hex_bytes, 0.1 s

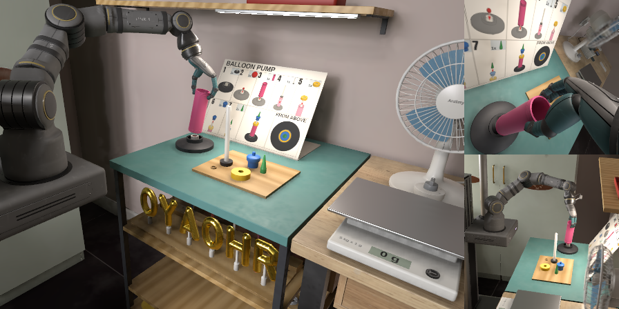R -85 233 1075, -18 98 5, 94 18 -28, 39, tips 13 14 105, 18 65 105, 4 65 105. Base. Camera 1300, 2 38 93, 100 -5 0

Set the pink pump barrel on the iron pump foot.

7FE7FE80A808806806B377FA7D680C7FF81F8067FD81380B800800800
